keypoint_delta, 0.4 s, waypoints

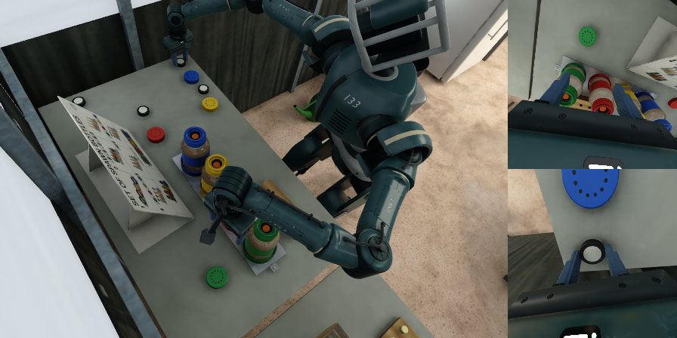R -192 977 1106, 1 100 0, -71 1 -71, 43. L 26 754 293, 0 100 0, -74 0 68, 76. Base. Camera 996, 10 85 52, 99 -12 0

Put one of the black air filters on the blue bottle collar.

R502472490497499497503499504 L500500500 B500500500
